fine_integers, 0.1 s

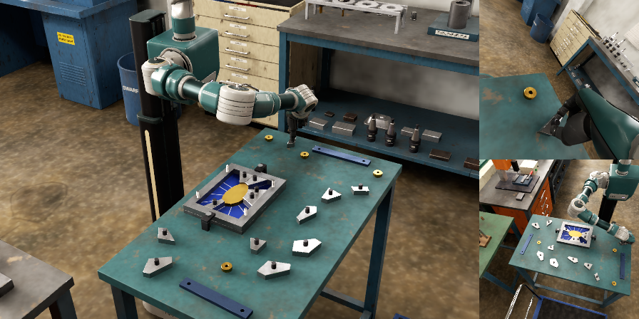R 396 112 33, -1 0 -100, -52 86 1, 1, tips 15 35 125, 17 58 126, 6 44 68, -10 40 60, -21 39 54. Base. Camera 1051 -1426 993, -42 74 -53, 88 48 -3
39581,11231,3327,8415,-30213,-81,111,1532,3507,12479,1671,5829,12595,648,4406,6799,-964,3993,6012,-2070,3904,5447,0,0,0

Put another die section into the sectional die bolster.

39527,11263,3203,8431,-30207,-66,0,1632,4607,12079,1771,4729,12195,647,4403,6584,-975,4010,5887,-2057,4000,5300,-13,-10,1
